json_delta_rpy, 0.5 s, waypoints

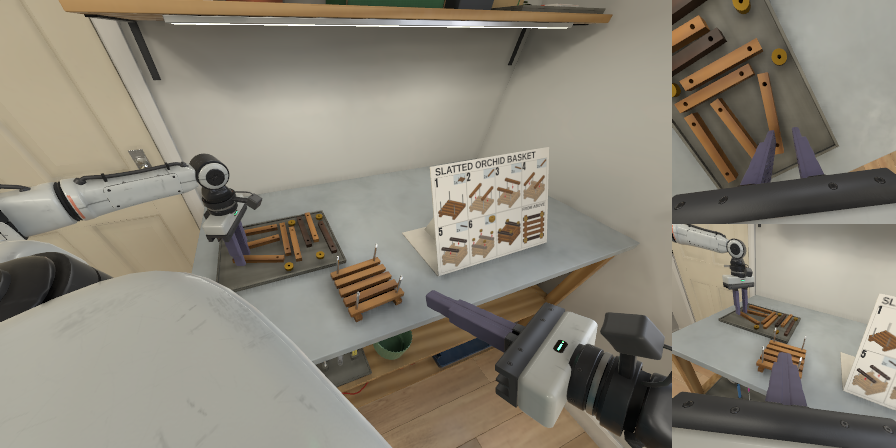R 394 75 181, 19 89 -42, 98 -21 0, 0. L 263 538 46, 0 0 -100, -74 -67 0, 29. Base. Head 43 40. Camera 132 58 520, 56 52 -64, 68 -73 0

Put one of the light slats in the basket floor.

{"right": {"position": {"x": 0.3, "y": -0.1, "z": -0.1}}, "left": {"position": {"x": 35.7, "y": -13.3, "z": 0.2}, "rotation": {"roll": 0.0, "pitch": 0.0, "yaw": 2.0}}, "base": {"forward": -0.2, "left": 0.0, "turn_left": 0.0}}
